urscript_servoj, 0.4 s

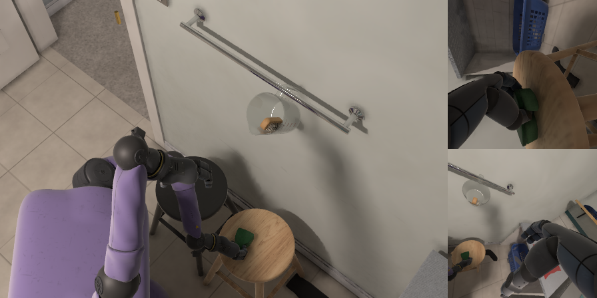R joints 169 -17 -73 33 -83 116 -125, 412 75 1295, -1 0 -100, 100 0 -1, 83, tips 17 -11 104, 26 92 107, 7 92 107. L joints 68 30 -117 85 -20 -61 65, 546 208 473, 49 51 -70, -72 69 -1, 16, tips 18 -28 103, 26 -60 105, 7 -60 105. Torso joints 155. Camera 477 -495 2407, 2 50 -86, 100 -8 -2
servoj([2.9537, -0.2947, -1.2698, 0.5702, -1.4467, 2.0183, -2.1784]) # right
rq_move(0) # right
set_thumb([0.017, -0.011, 0.104]) # right
set_index([0.026, 0.092, 0.107]) # right
set_middle([0.007, 0.092, 0.107]) # right
servoj([1.1822, 0.5223, -2.0413, 1.4858, -0.3525, -1.0658, 1.1350]) # left
rq_move(205) # left
set_thumb([0.018, -0.028, 0.103]) # left
set_index([0.026, -0.060, 0.105]) # left
set_middle([0.007, -0.060, 0.105]) # left
set_torso([0.155])

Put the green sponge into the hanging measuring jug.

rq_move(235) # left
set_thumb([0.018, -0.031, 0.103]) # left
set_index([0.026, -0.053, 0.105]) # left
set_middle([0.007, -0.056, 0.106]) # left
